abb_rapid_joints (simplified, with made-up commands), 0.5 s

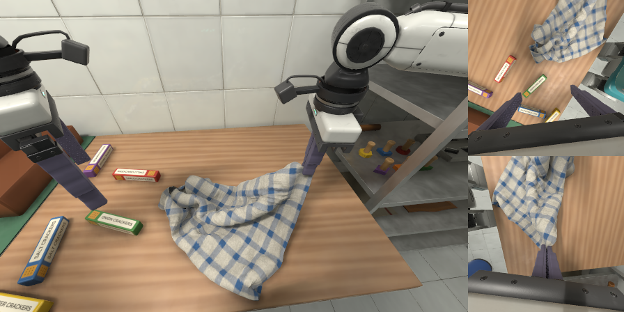R joints 116 48 -99 115 104 -94 -12, 410 -210 202, 7 -7 -100, 97 -22 8, 2. L joints 119 54 -95 112 113 -101 4, 391 241 250, 0 0 -100, -82 -58 0, 128. Torso joints 344. Base. Head -6 43. Camera 153 -9 499, 73 -8 -68, -11 -99 0
T_ROB_R: MoveAbsJ [115.7,47.8,-99.3,114.7,104.5,-94.0,-11.8], v10, fine, tool0;
T_ROB_R: g_MoveTo 2.3;
T_ROB_L: MoveAbsJ [119.2,54.4,-94.9,111.6,112.9,-101.1,4.0], v10, fine, tool0;
T_ROB_L: g_MoveTo 128.0;
Set_torso [344.2];
Set_base [0.0,0.0,0.0];
Set_head [-6.1,43.0];

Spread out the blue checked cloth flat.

T_ROB_R: MoveAbsJ [122.5,53.7,-96.8,105.4,101.9,-105.2,-26.9], v300, fine, tool0;
T_ROB_R: g_MoveTo 0.0;
T_ROB_L: MoveAbsJ [119.1,54.4,-95.0,111.6,112.8,-101.0,4.0], v10, fine, tool0;
